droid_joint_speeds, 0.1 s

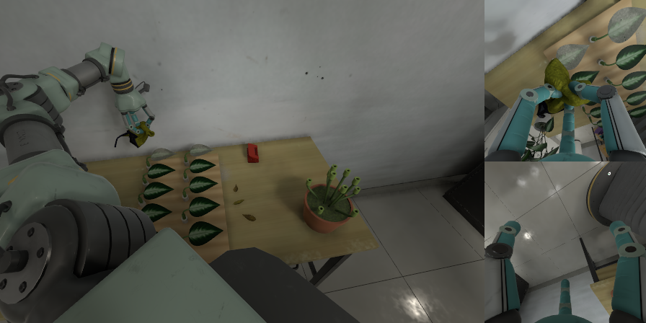R joints 79 98 -92 137 -127 95 110, 252 -429 201, 0 0 -100, 17 99 0, 142, tips 0 -82 147, 71 41 147, -71 41 147. L joints 120 90 -122 64 -122 106 -100, 313 728 241, 1 -1 -100, 76 -65 1, 10, tips 0 15 144, 4 -8 141, -15 0 143. Torso joints 394. Base. Head 40 46. Camera 84 53 699, 53 44 -72, 64 -77 0

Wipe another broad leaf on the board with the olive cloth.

[0.00, 0.00, 0.00, 0.00, 0.00, 0.00, 0.00, 0.00, 0.000, 0.000, 0.000, 0.000, 0.000, 0.000, 0.000, 0.000, 0.000, -0.26, -0.05, -0.12, -0.38, 0.44, -0.41, -0.17, 0.77, 0.000, 0.000, 0.000, 0.000, 0.000, 0.000, 0.000, 0.000, 0.000, 0.000, 0.000, 0.000, 0.00, 0.00, 0.00]
